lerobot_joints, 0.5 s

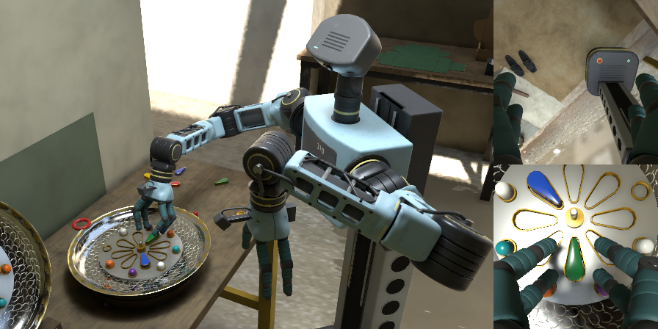R joints 52 49 -57 105 68 -72 88, 530 -146 101, 30 34 -89, 76 -65 0, 36, tips 19 -26 131, 19 26 131, -19 26 131, -19 -27 131. L joints 161 75 -131 118 118 -107 131, 353 325 333, 0 0 -100, 0 -100 0, 112, tips 19 66 131, 19 -66 131, -19 -66 131, -19 66 131. Torso joints 682. Base. Camera 567 944 919, -24 -83 -50, -96 27 1
{"right_j1.pos": 52.4, "right_j2.pos": 48.7, "right_j3.pos": -56.7, "right_j4.pos": 104.9, "right_j5.pos": 68.2, "right_j6.pos": -71.7, "right_j7.pos": 88.1, "right_grip.pos": 32, "right_thumb_x.pos": 18.6, "right_thumb_y.pos": -25.9, "right_thumb_z.pos": 131.1, "right_index_x.pos": 18.6, "right_index_y.pos": 25.8, "right_index_z.pos": 131.1, "right_middle_x.pos": -18.6, "right_middle_y.pos": 26.3, "right_middle_z.pos": 131.0, "right_ring_x.pos": -18.6, "right_ring_y.pos": -26.8, "right_ring_z.pos": 130.9, "left_j1.pos": 160.8, "left_j2.pos": 74.6, "left_j3.pos": -131.2, "left_j4.pos": 118.2, "left_j5.pos": 117.6, "left_j6.pos": -107.1, "left_j7.pos": 131.4, "left_grip.pos": 100, "left_thumb_x.pos": 18.6, "left_thumb_y.pos": 66.1, "left_thumb_z.pos": 131.1, "left_index_x.pos": 18.6, "left_index_y.pos": -66.1, "left_index_z.pos": 131.0, "left_middle_x.pos": -18.6, "left_middle_y.pos": -66.1, "left_middle_z.pos": 131.0, "left_ring_x.pos": -18.6, "left_ring_y.pos": 66.1, "left_ring_z.pos": 131.0, "t1.pos": 682.5, "forward.pos": 0.0, "left.pos": 0.0, "turn_left.pos": 0.0}

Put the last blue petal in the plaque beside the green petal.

{"right_j1.pos": 47.0, "right_j2.pos": 74.4, "right_j3.pos": -49.2, "right_j4.pos": 111.9, "right_j5.pos": 85.7, "right_j6.pos": -67.4, "right_j7.pos": 75.5, "right_grip.pos": 33, "right_thumb_x.pos": 18.6, "right_thumb_y.pos": -26.7, "right_thumb_z.pos": 131.1, "right_index_x.pos": 18.6, "right_index_y.pos": 26.7, "right_index_z.pos": 131.1, "right_middle_x.pos": -18.6, "right_middle_y.pos": 26.8, "right_middle_z.pos": 131.0, "right_ring_x.pos": -18.6, "right_ring_y.pos": -27.2, "right_ring_z.pos": 130.9, "left_j1.pos": 160.8, "left_j2.pos": 74.6, "left_j3.pos": -131.3, "left_j4.pos": 118.2, "left_j5.pos": 117.6, "left_j6.pos": -107.0, "left_j7.pos": 131.4, "left_grip.pos": 100, "left_thumb_x.pos": 18.6, "left_thumb_y.pos": 66.1, "left_thumb_z.pos": 131.1, "left_index_x.pos": 18.6, "left_index_y.pos": -66.1, "left_index_z.pos": 131.0, "left_middle_x.pos": -18.6, "left_middle_y.pos": -66.1, "left_middle_z.pos": 131.0, "left_ring_x.pos": -18.6, "left_ring_y.pos": 66.1, "left_ring_z.pos": 131.0, "t1.pos": 682.8, "forward.pos": 0.0, "left.pos": 0.0, "turn_left.pos": 0.0}
